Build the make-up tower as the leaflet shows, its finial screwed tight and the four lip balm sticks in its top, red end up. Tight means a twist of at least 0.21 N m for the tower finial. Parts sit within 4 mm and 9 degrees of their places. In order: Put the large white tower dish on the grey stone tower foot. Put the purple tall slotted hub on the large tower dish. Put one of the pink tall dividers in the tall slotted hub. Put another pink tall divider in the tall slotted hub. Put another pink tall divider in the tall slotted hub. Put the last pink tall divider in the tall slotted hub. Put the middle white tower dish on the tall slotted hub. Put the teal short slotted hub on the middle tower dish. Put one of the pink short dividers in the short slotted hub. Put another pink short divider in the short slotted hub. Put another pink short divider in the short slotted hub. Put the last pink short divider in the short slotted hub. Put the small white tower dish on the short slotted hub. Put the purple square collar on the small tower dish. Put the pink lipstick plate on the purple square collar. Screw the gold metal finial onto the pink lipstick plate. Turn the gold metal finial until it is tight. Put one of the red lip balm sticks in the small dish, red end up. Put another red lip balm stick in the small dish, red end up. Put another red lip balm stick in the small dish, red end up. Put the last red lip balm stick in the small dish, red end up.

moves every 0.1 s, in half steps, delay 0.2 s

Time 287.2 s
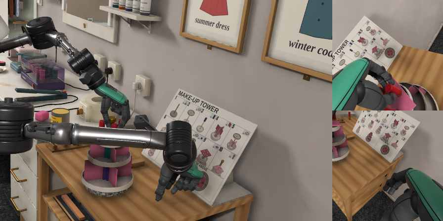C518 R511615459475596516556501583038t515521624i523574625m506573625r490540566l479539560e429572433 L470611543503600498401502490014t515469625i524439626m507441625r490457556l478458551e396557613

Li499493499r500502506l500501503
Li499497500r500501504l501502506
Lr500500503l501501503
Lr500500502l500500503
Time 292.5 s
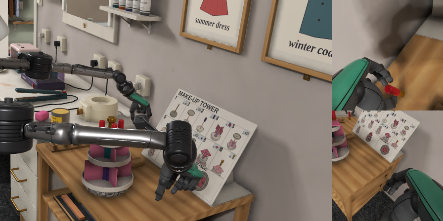C518 R511615459475596516556501583038t515521624i523574625m506573625r490540566l479539560e429572433 L488653669500600500403500476026t515474624i523433625m507433625r490460566l479460559e387592635

Li500505500m500505500
Lt500497500i500505500m500505500
Lt500496500i500505500m500505500
Lt500501500m500505500
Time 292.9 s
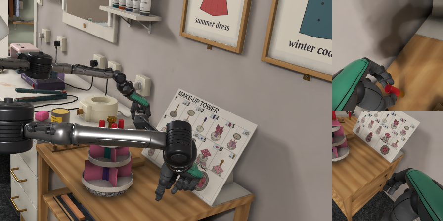C518 R511615459475596516556501583038t515521624i523574625m506573625r490540566l479539560e429572433 L488653669500600500403500476015t515469624i523439625m507439625r490460566l479460559e387592635

Lt501496499i500501499m500501499
Lt501491497i499502498m499502498r500500498l500500498
Lt501486496i499503498m499503498r500500497
L500494498t501488497i499505499l501500497
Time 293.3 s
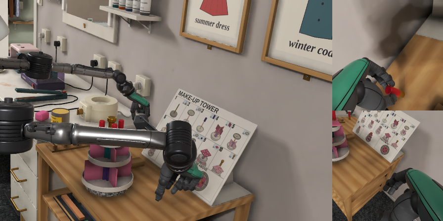C518 R511615459475596516556501583038t515521624i523574625m506573625r490540566l479539560e429572433 L488653669500600500403500476013t515470625i524443626m507443626r490460566l479460559e387592635

L498474494m500505498r500500497e490480510
L498452486t501491497i499507498r500500497l501499498e481466521
L491442458500498500500l500500498
L484450424r500500497l500500498
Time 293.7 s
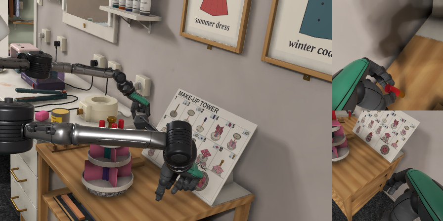C518 R511615459475596516556501583038t515521624i523574625m506573625r490540566l479539560e429572433 L488651669500600500403500476010t515467624i524441626m506441625r490460563l479460556e386591636

L479450409500496500500
L479450403i499505498r500499497l500499498
L481448401498496500500e478460513
L481448401e488460504
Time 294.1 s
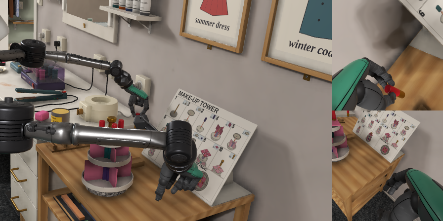C518 R511615459475596516556501583038t515521624i523574625m506573625r490540566l479539560e429572433 L485640655500600500403500474010t515467624i524442625m506442625r490460559l479460554e378582644

L481448401498498502500t500490497r500499499l500499498e496462498
L481448401500498502500
L481450401500496502500
L483446400r499499499
